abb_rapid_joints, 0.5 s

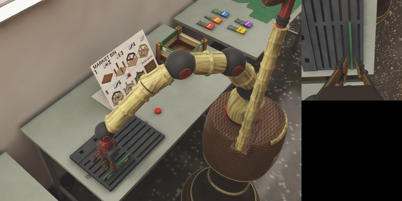R joints -50 36 30 71 0 43 149, 468 516 905, 0 1 -100, -99 17 0, 24. Torso joints 290. Base. Camera -118 1140 2306, 34 -57 -75, -86 -50 0
MoveAbsJ [-49.6,36.0,29.6,70.6,0.2,43.1,149.2], vmax, fine, tool0;
g_MoveTo 23.9;
Set_torso [290.0];
Set_base [0.0,0.0,0.0];

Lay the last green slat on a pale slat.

MoveAbsJ [-49.6,37.7,29.8,69.8,-0.2,42.7,149.5], vmax, fine, tool0;
Set_base [0.1,0.0,0.0];
